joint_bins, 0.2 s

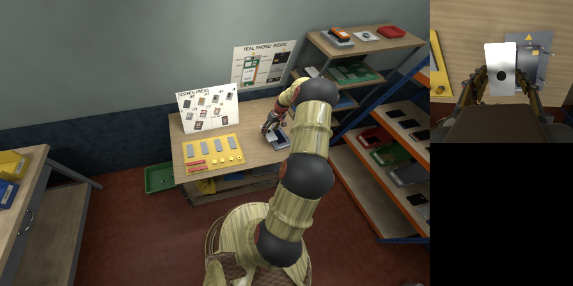R joints 23 39 26 73 1 42 -35, 650 -259 95, 0 1 -100, 19 -98 -1, 69. Torso joints 288. Base. Camera 49 180 966, 53 -6 -85, -11 -99 0

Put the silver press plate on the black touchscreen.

139 139 123 115 128 135 116 124 128 128 128 128
